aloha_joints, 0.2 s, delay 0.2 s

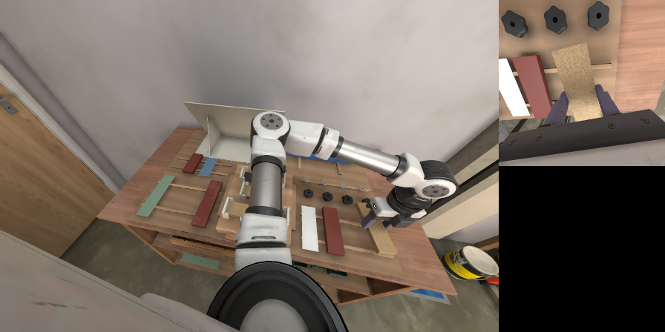R joints -20 101 92 116 81 83 69, 587 -274 88, 0 -1 -100, 27 -96 1, 50. Torso joints 617. Base. Camera 246 25 590, 66 22 -72, 32 -95 0
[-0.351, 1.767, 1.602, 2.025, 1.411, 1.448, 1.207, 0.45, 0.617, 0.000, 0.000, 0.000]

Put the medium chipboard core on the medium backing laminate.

[-0.662, 1.813, 1.544, 2.123, 1.347, 1.460, 1.022, 0.41, 0.617, 0.000, 0.000, 0.000]
